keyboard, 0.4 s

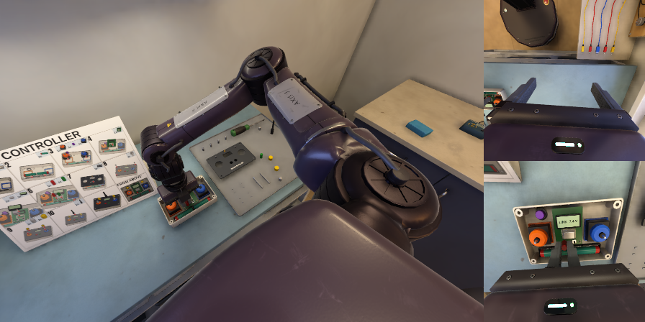R -192 609 301, 0 100 0, 81 0 59, 11. L -396 419 -79, 0 100 0, -85 0 -53, 110. Base. Head -46 52. Camera 651, 0 78 62, 100 0 0

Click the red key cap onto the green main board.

R> a1 f3 x11
